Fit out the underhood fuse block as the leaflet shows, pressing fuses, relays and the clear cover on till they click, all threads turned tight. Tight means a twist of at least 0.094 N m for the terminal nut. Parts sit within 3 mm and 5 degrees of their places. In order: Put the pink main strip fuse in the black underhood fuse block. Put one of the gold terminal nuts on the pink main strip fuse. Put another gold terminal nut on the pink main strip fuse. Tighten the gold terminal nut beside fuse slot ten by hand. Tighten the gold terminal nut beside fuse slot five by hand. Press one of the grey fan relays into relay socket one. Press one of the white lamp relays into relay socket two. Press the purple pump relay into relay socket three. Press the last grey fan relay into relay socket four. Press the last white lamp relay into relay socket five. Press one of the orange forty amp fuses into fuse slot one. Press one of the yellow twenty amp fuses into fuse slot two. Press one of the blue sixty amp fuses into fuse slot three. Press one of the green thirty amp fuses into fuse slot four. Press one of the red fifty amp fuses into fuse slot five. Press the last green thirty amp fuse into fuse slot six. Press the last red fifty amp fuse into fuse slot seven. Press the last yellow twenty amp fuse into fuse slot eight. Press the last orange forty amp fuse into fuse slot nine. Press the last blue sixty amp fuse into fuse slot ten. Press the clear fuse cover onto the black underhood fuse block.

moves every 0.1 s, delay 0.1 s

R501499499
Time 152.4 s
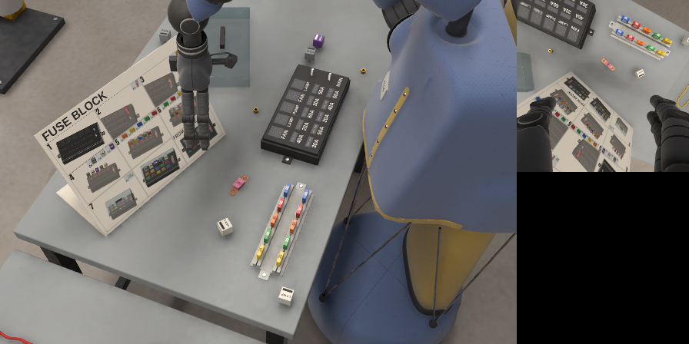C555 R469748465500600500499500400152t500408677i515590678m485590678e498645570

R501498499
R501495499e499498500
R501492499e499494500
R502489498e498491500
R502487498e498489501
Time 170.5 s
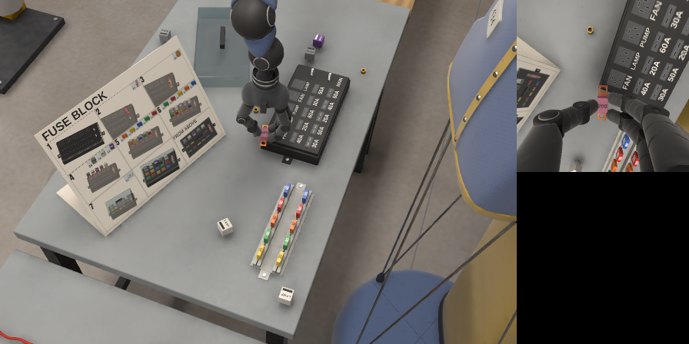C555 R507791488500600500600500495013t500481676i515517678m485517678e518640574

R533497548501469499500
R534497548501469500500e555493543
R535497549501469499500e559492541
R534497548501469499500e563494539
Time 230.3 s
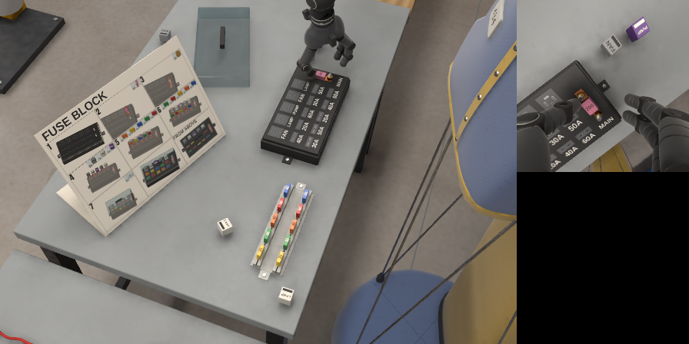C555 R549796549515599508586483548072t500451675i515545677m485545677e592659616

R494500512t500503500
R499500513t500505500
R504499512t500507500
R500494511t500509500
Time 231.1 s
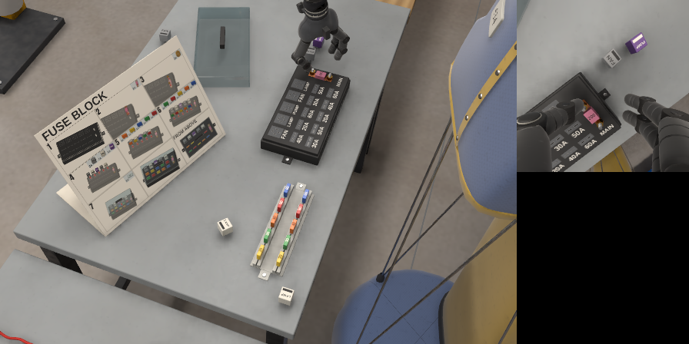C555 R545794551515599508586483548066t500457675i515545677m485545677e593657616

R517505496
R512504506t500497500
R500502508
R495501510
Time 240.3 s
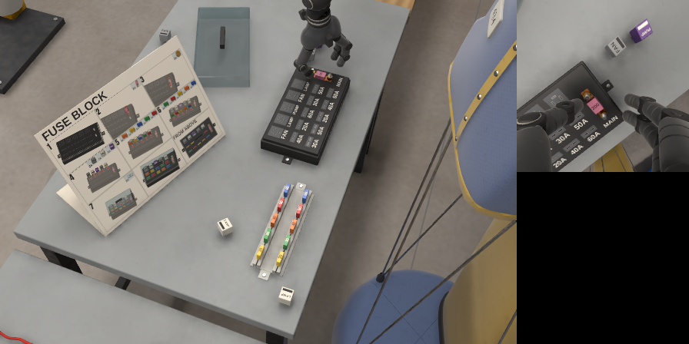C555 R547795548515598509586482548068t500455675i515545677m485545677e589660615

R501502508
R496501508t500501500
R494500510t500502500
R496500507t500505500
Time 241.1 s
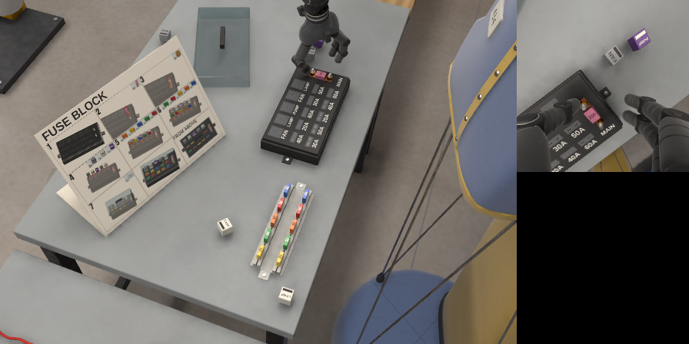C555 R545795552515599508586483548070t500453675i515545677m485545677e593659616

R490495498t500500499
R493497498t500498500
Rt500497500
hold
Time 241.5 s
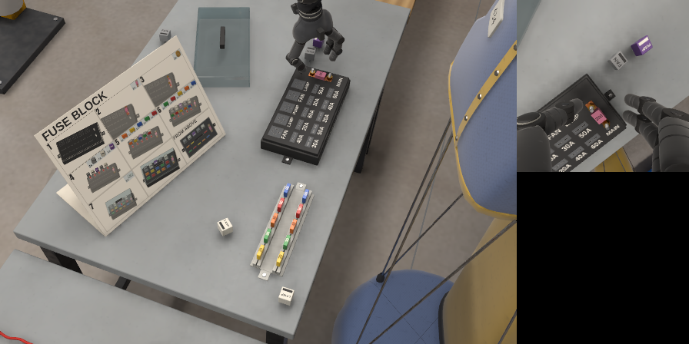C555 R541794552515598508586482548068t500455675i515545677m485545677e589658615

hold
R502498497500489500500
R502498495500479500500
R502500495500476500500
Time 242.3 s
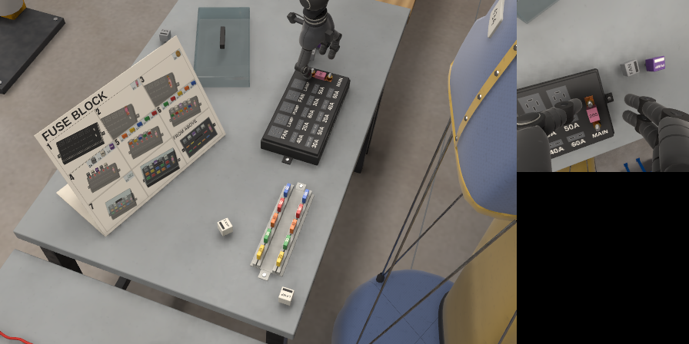C555 R543796551512598513562483577069t500453675i515545677m485545677e588660615

R510504509
R511504511
R513506512501500500500t500504500
R511507511t500508500
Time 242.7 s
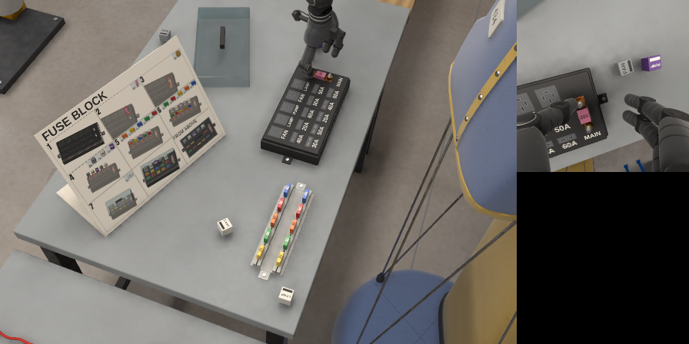C555 R546796555510599512562485577079t500444675i515545677m485545677e594658616

R509506508t500514501
R507506506t500518501
Rt500523500
Rt500526500
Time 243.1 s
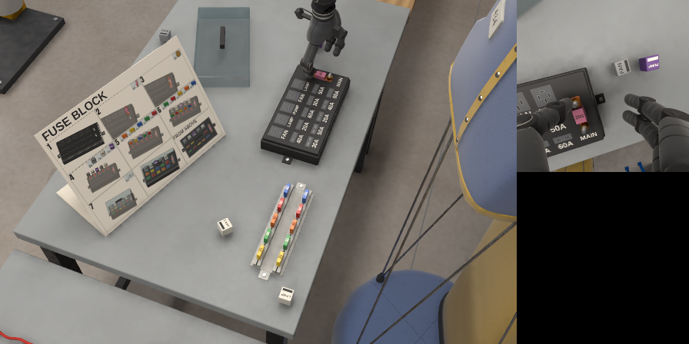C555 R547797556508599510562487577084t500439675i515545677m485545677e599657617

Rt500528499
Rt500531499
Rt500532498
Rt500534497
Rt500536497
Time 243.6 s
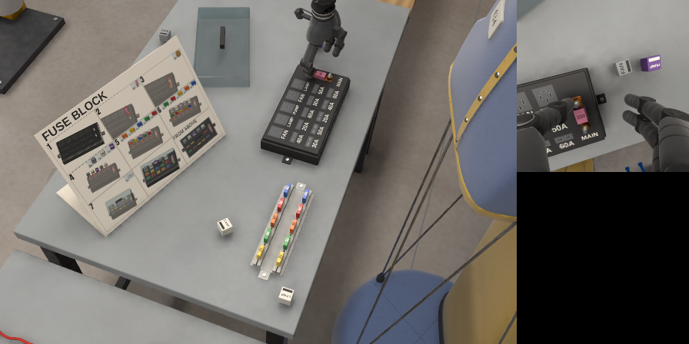C555 R546797556508599510562487578082t500441675i515545677m485545677e600657617

Rt500537496
R508506508t500539495
Rt500539494
R508506509t500539494
R508506510t500540493
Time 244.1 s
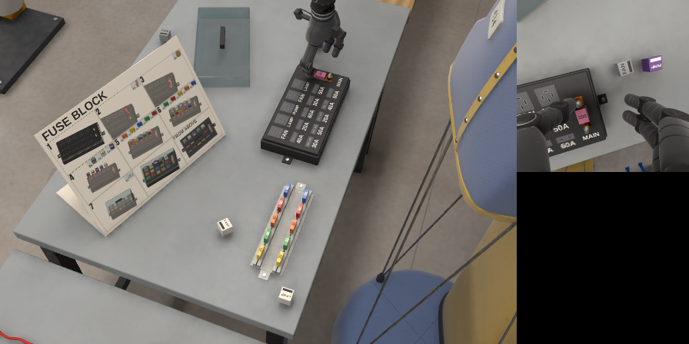C555 R546797555508599510562488578079t500444676i515545677m485545677e600657617

hold
R507506511t500541492
hold
R507505511t500541491
R507505512t500541491
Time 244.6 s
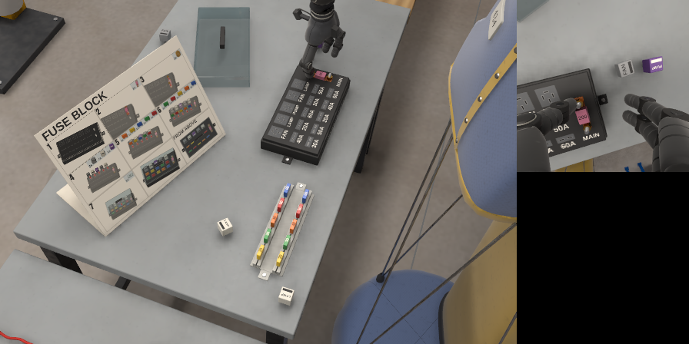C555 R545797555508599510561488578078t500445675i515545677m485545677e599657617

R507505512
R507505513
R507505513
R507505513
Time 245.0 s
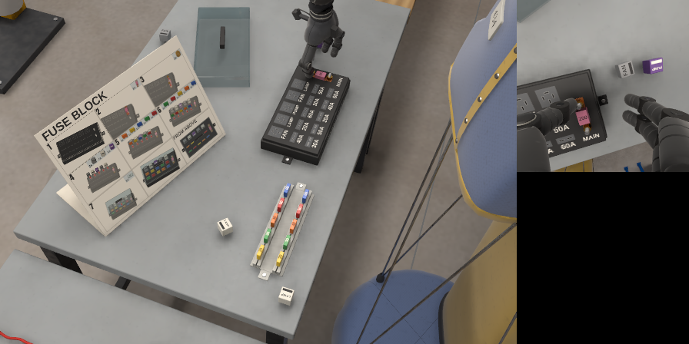C555 R545797555508599510561487578077t500446675i515545677m485545677e599657617

R507505513
R507505512
R507503513t500540491
R507501510
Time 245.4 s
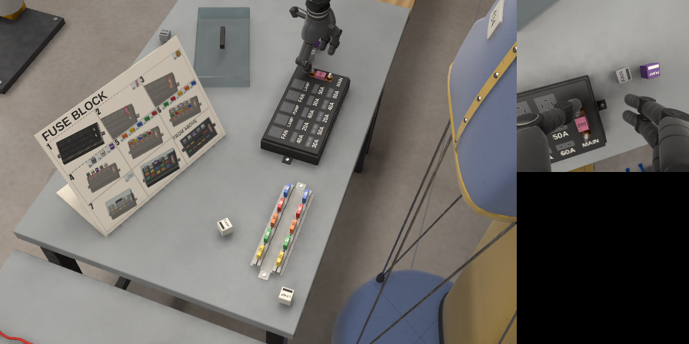C555 R543797559508599511563486577059t500464673i515545677m485545677e599657617

R496491504t500492503
R490486502t500474508
R487488495t500472507e487496498
R487491488t500482503
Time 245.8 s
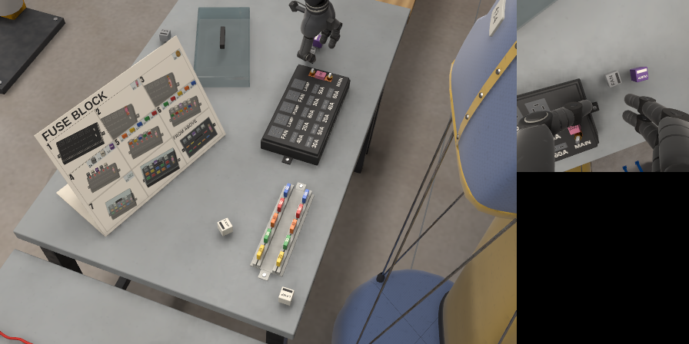C555 R543795562510599513562484577057t500466674i515545677m485545677e598657617

R491494487
R498498490
R502499495
R502499497
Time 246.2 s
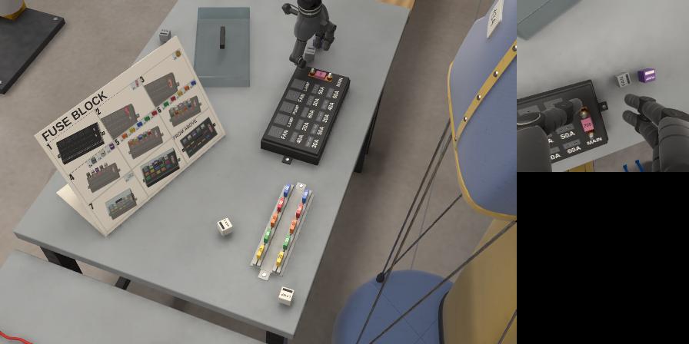C555 R539793557511599513562483577069t500453675i515545677m485545677e591657616

hold
hold
R500496499
R501492499
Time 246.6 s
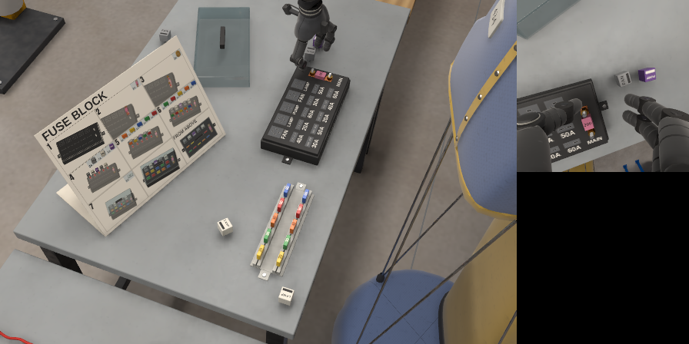C555 R539793557511599513562483577069t500453675i515545677m485545677e591657616

R501489499
R501488499
R501489499
R501491499
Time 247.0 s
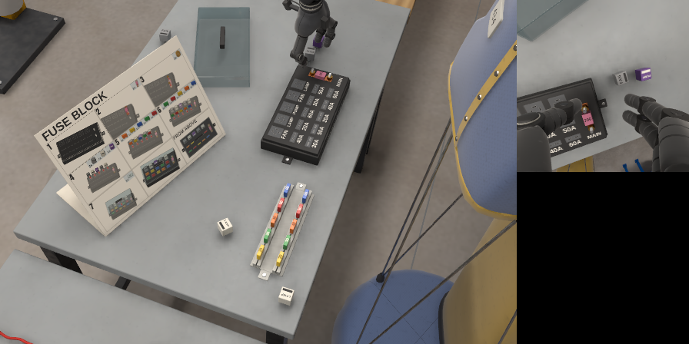C555 R539789557511599513562483577069t500453675i515545677m485545677e592656616

hold
hold
hold
Rt500497501i500502501m500502501
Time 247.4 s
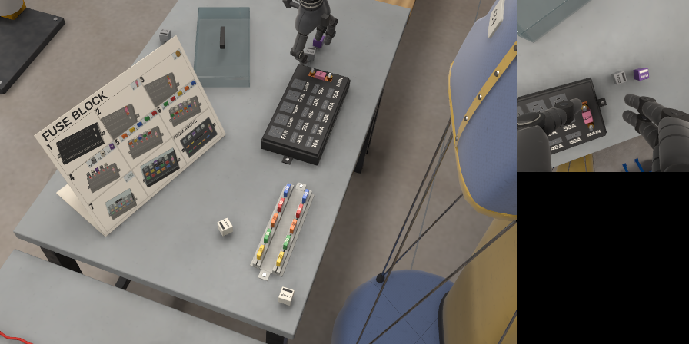C555 R539787557511599513562483577069t500453675i515545677m485545677e593655616

Rt500487504i500513503m500513503
Rt500470505i500529504m500523504
Rt500461501i500533502m500537502
Rt500469497i500530498m500533498
Rt500486498i500519497m500521497
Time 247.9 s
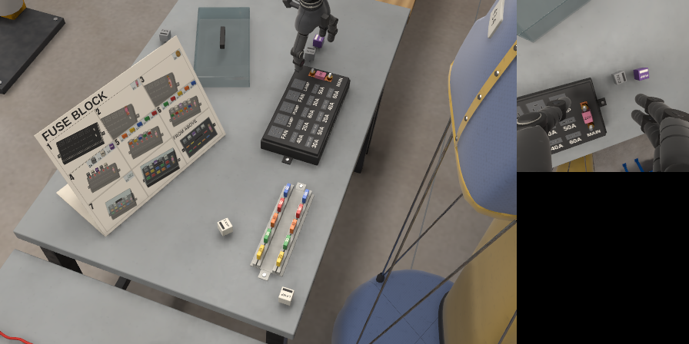C555 R539787557511599513562483577122t500425680i515571681m485569681e593655616

Rt500492498
Rm500503499
Rt500497499
R501499500500502500500t500509500i500492500m500492500
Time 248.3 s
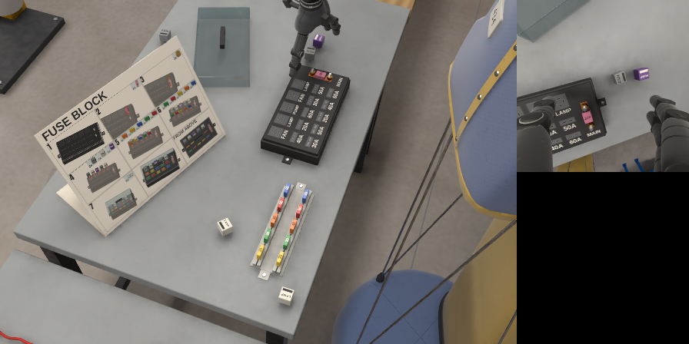C555 R539788557511599513562483577152t500407677i515590678m485590678e593655616

R500499501500506501500t500513500i500488500m500488500
R500501504500511503500i500489500m500489500
R501503507500518504500t500509499i500490499m500490499
R502505510499526505500t500507499i500490499m500489499
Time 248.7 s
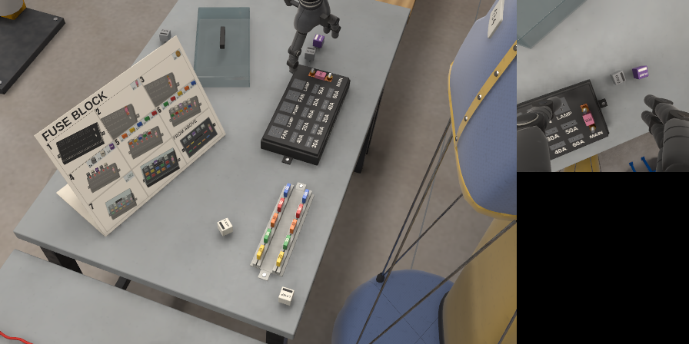C555 R539788558510599512569484570137t500419677i515579679m485579679e595655617

R501506514498533507500t500507500i500490500m500489500
R501507516498537507500t500507500i500488500m500488500
R501507516498538507500t500507500i500488500m500487500
R501507514497534506500t500508500i500489500m500488500
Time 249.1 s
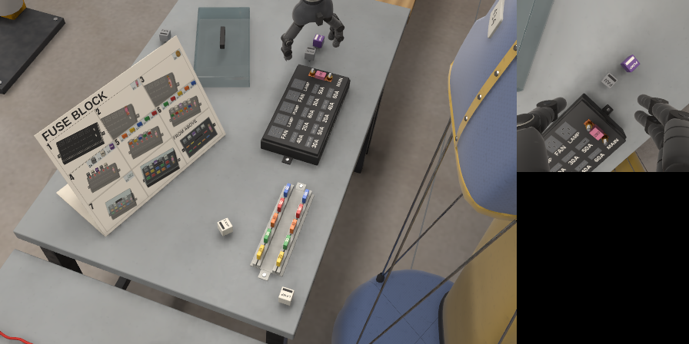C555 R539791564506600506595492530116t500427677i515567678m485566678e605654619

R501505511497528505500t500508500i500488500m500488500
R501503509498521503500t500509500i500488500m500488500
R500501505498514502500t500509500i500488500m500488500
R501500502499507501500t500509500i500488500m500488500
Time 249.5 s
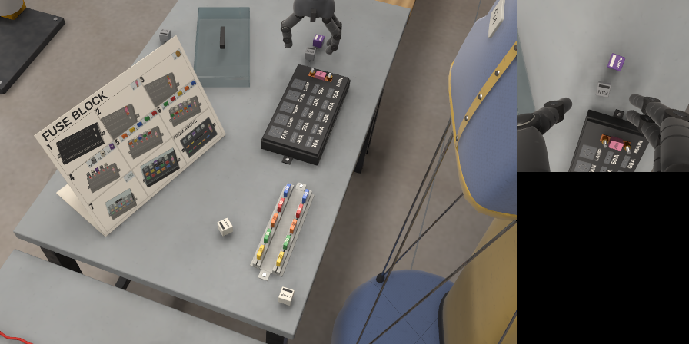C555 R539794570501600501599499486092t500437677i515552678m485551678e613652620

R502499500500502501500t500510500i500488500m500488500
Rt500509500i500488500m500489500
R501499498500500500500t500511500i500495500m500495500
Rt500512500i500495500m500496500
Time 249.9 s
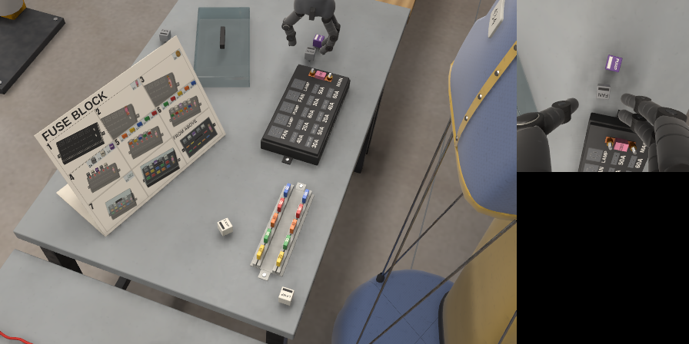C555 R539795571500600500598500479066t500449677i515538678m485537678e615651620

Rt500512500i500497500
R501498499t500503500i500499500m500499500
Rt500506499i500493499m500493499
Rt500502500i500499500m500499500
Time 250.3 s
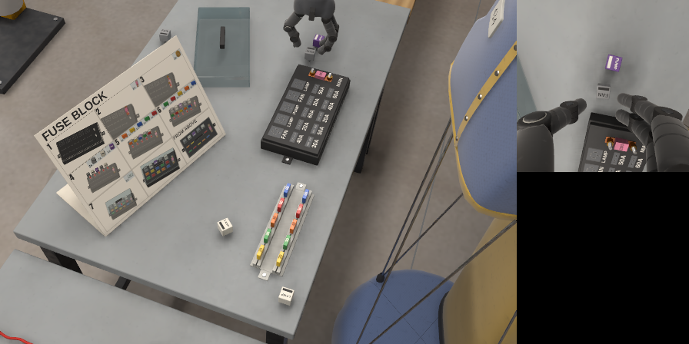C555 R539795571500600500598500479050t500461677i515534678m485533678e615651620

Rt500510498i500493499m500494499
Rt500502500i500502500m500502500
Rt500502500
Rt500499501
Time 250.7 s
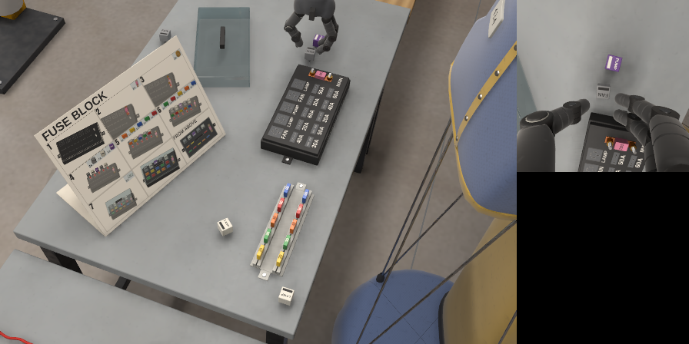C555 R539795571500600500598500479039t500467676i515529678m485529677e615651620

hold
hold
R501502501500501500500
R502506503500502500500
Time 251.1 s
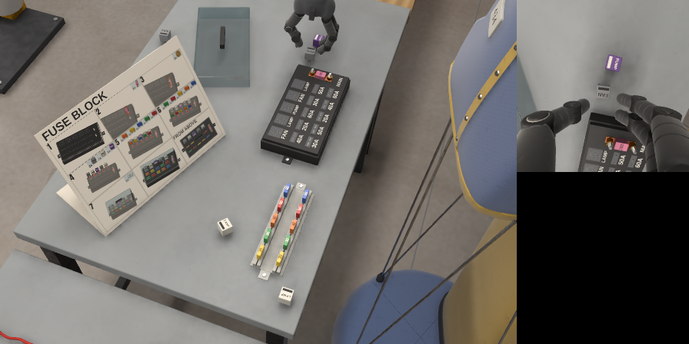C555 R539795571500600500598500479043t500466677i515532678m485532678e615651620

R502510505500503500500
R502514506500503500500
R502516504500502501500e495502499
R502516502500502501500t500504500i500496500m500497500
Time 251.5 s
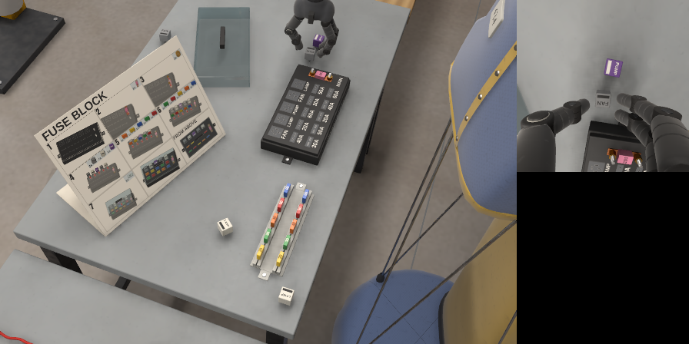C555 R539801573501600500597499475043t500466677i515532678m485532678e614653620

R501511501t500506499
R502507499t500503500i500498500
R501502499t500507498i500495499m500495499
Rt500514496i500489497m500489497
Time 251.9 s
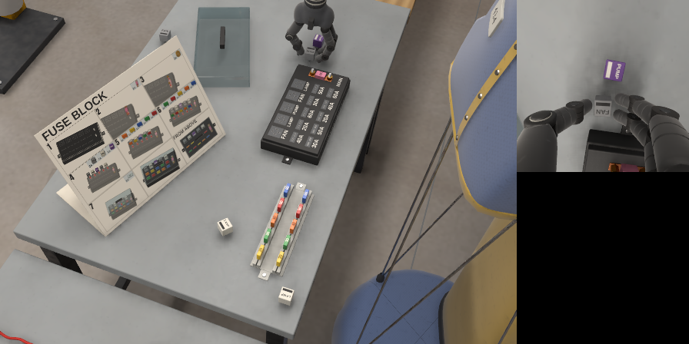C555 R540806574500600500597500474036t500471676i515529678m485529677e612654619

Rt500499501i500500501m500500501
Rt500494502i500503501
Rt500492502i500505502m500505502
Rt500496501
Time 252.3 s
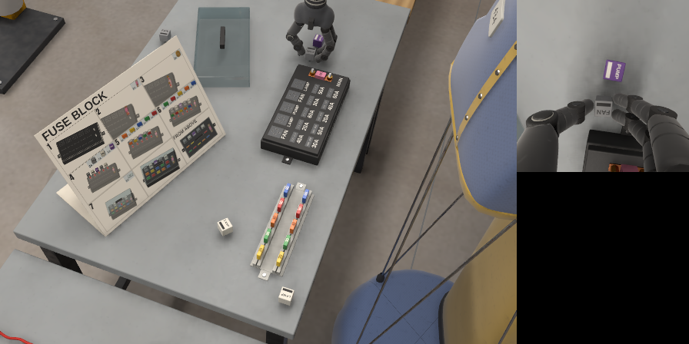C555 R540806574500600500597500474033t500472676i515527678m485527678e612654619

Rt500499500i500501500m500501500
R502499498
R502499498501499499500t500505500i500495500m500495500
Rt500505500i500495500m500494500
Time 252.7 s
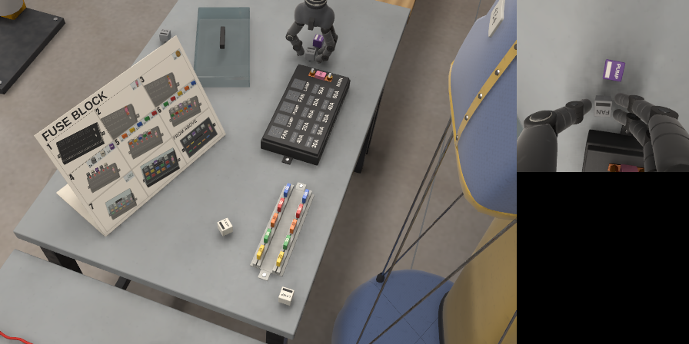C555 R540806574500600500597500474036t500470677i515529678m485529678e612654619

R501498499500500500500t500505500i500495500
R501498499t500505500i500494500m500494500
Rt500505500i500495500m500494500
Rt500501500i500499500m500499500
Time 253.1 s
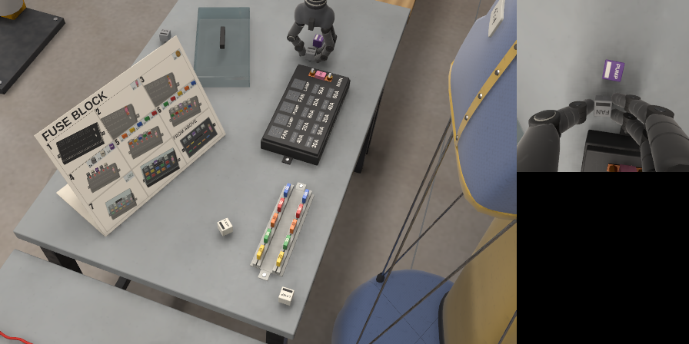C555 R540806574501600500597499474025t500475677i515523679m485523679e612654619

Rt500505498i500497498m500496498
Rt500510496i500493497m500493497
Rt500513495i500491496m500491496
Ri500491497m500491497
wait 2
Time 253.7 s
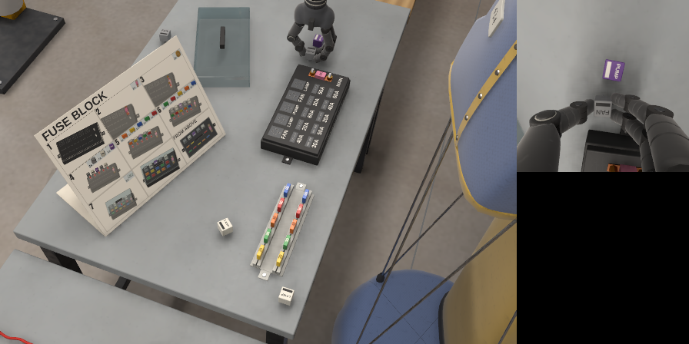C555 R540806574501600500597499474023t500476676i515522678m485522678e612654619

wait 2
R501495499t500510497i500492498
R501492499t500509497i500493498m500492498
R501488499m500493498
R501484498t500508497i500494498
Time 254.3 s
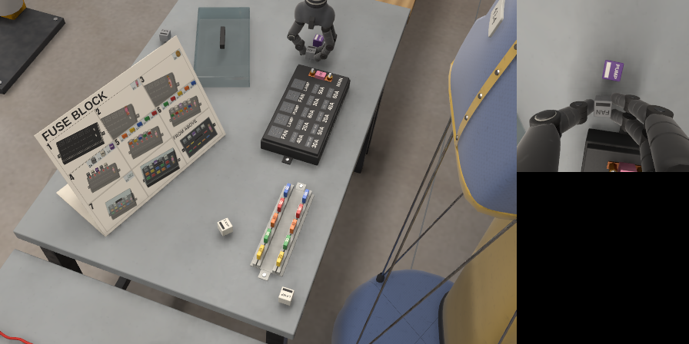C555 R540805574501600500597499474023t500476676i515522678m485522678e613653619

R501477498
R500473497500501500500t500508498m500494498
R498471491500505500500i500494499
R495473483500510500500t500507498
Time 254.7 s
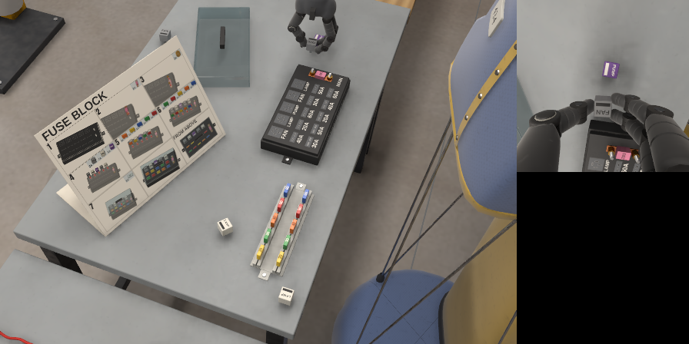C555 R540796573500600500597500474023t500476676i515522678m485522678e617650620

R491476474500516500500
R488480465500521499500
R486486456500525499500e467506498
R484492450500529500500e458508495
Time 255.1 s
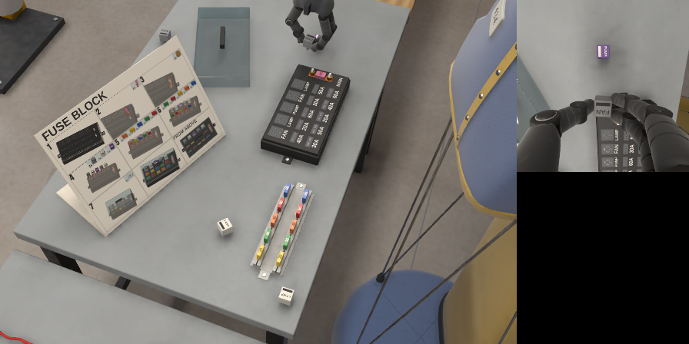C555 R536786563500600500588500452023t500476677i515522678m485522678e612651620

R483495449500531500500
R484497448500531500500
R484498447499531500500
R483499447499531500500e449515484
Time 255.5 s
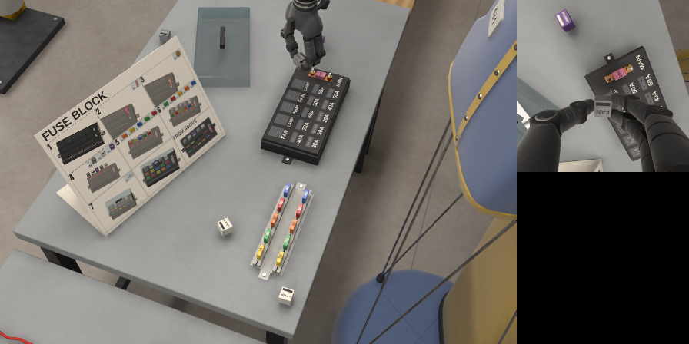C555 R529784541499600500557500418023t500476677i515522678m485522678e592656616

R483499448499531500500e448513481
R483499447499532500500e449513479
R484501447499532500500
R485505451500529500500
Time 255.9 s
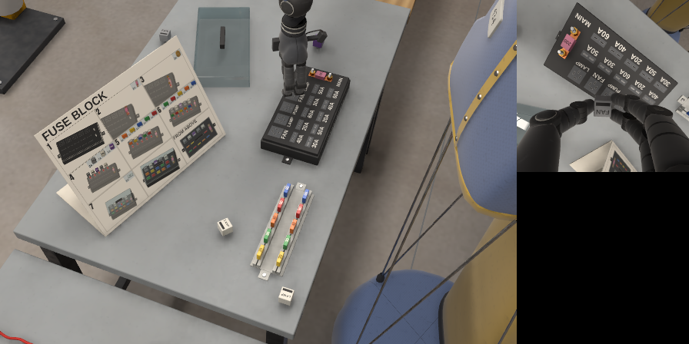C555 R521784518499600499512499401023t500476677i515522678m485522678e567662607

R487510457500526500500
R490513465499521501500
R494514475499515501500
R497512486500508500500e490509491
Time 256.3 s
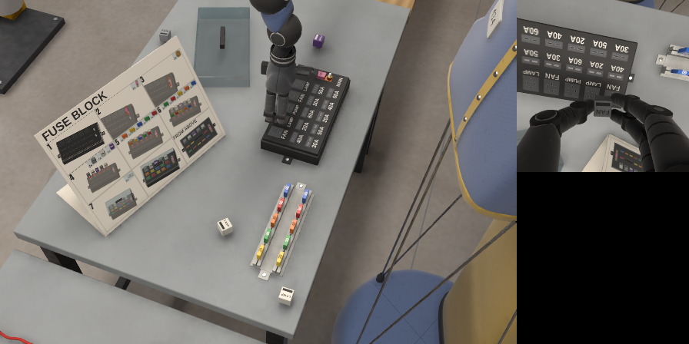C555 R514788499499600499472499404023t500476677i515522678m485522678e548671595

R499510494500503500500e496504496
R500506497
R501502498
R501499499
